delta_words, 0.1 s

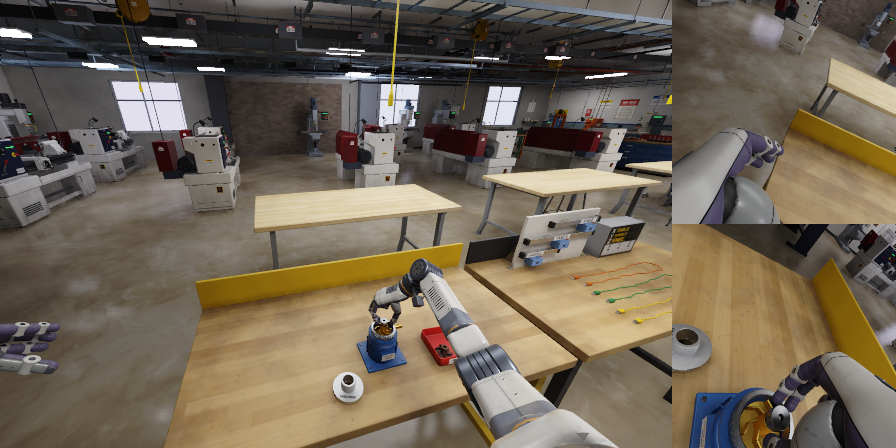R 159 629 649, 0 100 0, -96 0 29, 29, tips 15 25 124, 23 68 125, 6 68 125, -9 40 66, -21 39 59. L -440 330 285, 61 58 53, 72 -14 -68, 96, tips 15 12 123, 21 -106 124, 4 -106 125, -13 -107 122, -28 -104 102. Base. Camera 1644, 0 40 92, 100 0 0

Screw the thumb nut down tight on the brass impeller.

R right 0 tipaway 0 close 2t500502500i500498500m500498500r500500500l500500500 L right 0 B500500500
